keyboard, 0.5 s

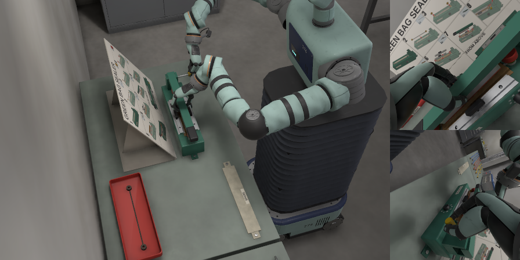R -46 1134 1244, -33 94 -9, 27 0 -96, 4, tips 13 27 104, 13 49 105, 6 38 53. L -74 1134 1069, -5 100 -1, 97 5 25, 22, tips 14 -23 104, 18 -58 106, 3 -58 106. Base. Camera 1245, -2 76 64, 100 3 0

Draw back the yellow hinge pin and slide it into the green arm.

R> a3 r1 s2 x4 L> f3 x15
